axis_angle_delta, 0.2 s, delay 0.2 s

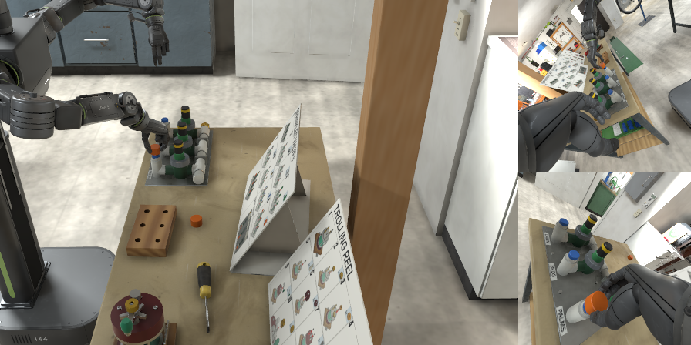R 485 -146 104, 0 0 -100, 81 58 0, 23, tips 12 17 105, 20 54 106, 5 50 105, -9 36 47, -18 35 43. L 443 281 203, 1 0 -100, -26 97 0, 31, tips 13 -17 105, 20 -61 105, 6 -61 105, -9 -34 55, -18 -32 50. Base. Camera 745 -1588 995, 3 82 -56, 100 -3 1

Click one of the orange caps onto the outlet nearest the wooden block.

right position: 0.0 -0.1 -1.0; gripper: 0.6; thumb: 0.4 3.7 -1.5; index: -0.3 -2.1 -0.9; middle: -0.1 -1.7 -0.9; ring: 0.0 -0.1 0.0; little: 0.1 -0.1 0.1
left position: 0.0 0.0 0.0; thumb: 0.0 0.0 0.0; index: 0.0 0.1 0.0; middle: 0.0 0.0 0.0; ring: 0.0 0.0 -0.1; little: 0.0 0.0 0.0
base: 0.0 0.0 0.0
